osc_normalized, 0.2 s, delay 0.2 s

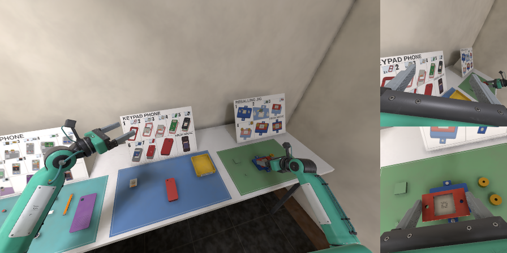R 565 -511 882, 71 10 -70, 14 -99 0, 87. L 604 195 1167, 68 -73 -7, -72 -68 14, 110. Base. Camera 139 -13 1526, 77 -11 -63, -14 -99 0

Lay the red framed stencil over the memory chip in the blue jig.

[0.021, -0.007, -0.003, 0.000, 0.000, 0.000, -0.39, 0.000, 0.000, 0.000, 0.000, 0.000, 0.000, -1.00, 0.000, 0.000, 0.000]
